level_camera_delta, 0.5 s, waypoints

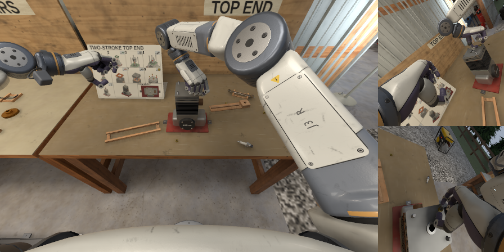R 27 348 455, 0 100 0, 77 0 -64, 13, tips 17 27 107, 19 65 108, 6 44 66, -10 42 58, -22 41 53. L -280 273 454, 36 87 35, -61 50 -61, 20, tips 17 -22 106, 17 -71 108, 6 -43 74, -10 -40 66, -21 -39 59. Base. Head 0 50. Camera 566, 0 77 64, 100 0 0

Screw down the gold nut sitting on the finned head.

R503498499499436500498t500501499i499500499m500500507r500499507l502498505 L500500500500501500501t501501500i499499500m500500500r500500500l500500500 B500500500 E495499
